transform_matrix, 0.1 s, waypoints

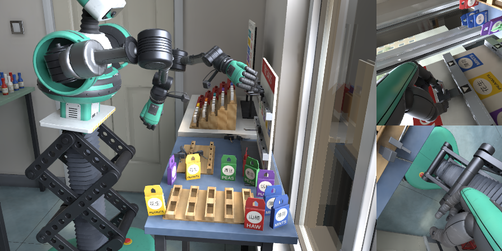R 240 113 115, -18 78 -60, -31 -62 -72, 8, tips 14 30 125, 15 63 126, 6 44 74, -10 40 66, -22 39 60. L 641 -29 302, 91 0 -42, 0 100 1, 6, tips 15 -32 124, 15 -62 125, 7 -45 62, -10 -43 56, -22 -42 51. Base. Camera 528 -1213 583, -11 94 -33, 99 11 0
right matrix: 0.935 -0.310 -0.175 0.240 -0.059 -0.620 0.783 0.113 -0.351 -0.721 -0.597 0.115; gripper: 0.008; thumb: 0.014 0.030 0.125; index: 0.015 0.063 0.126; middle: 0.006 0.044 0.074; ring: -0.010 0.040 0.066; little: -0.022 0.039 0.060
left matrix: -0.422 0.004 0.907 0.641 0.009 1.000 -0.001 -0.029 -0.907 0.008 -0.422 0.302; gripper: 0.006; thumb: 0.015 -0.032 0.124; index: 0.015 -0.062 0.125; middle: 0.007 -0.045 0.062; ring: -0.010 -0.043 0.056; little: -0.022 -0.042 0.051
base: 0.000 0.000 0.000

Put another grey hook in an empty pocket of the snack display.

right matrix: 0.971 -0.182 -0.156 0.244 -0.045 -0.777 0.628 0.073 -0.235 -0.602 -0.763 0.098; thumb: 0.014 0.031 0.125; middle: 0.006 0.044 0.073; ring: -0.010 0.041 0.065; little: -0.021 0.039 0.060
left matrix: -0.427 0.002 0.904 0.641 0.010 1.000 0.002 -0.029 -0.904 0.010 -0.427 0.302; gripper: 0.000; thumb: 0.016 -0.045 0.120; index: 0.017 -0.050 0.121; ring: -0.010 -0.044 0.056
base: 0.000 0.000 -0.001
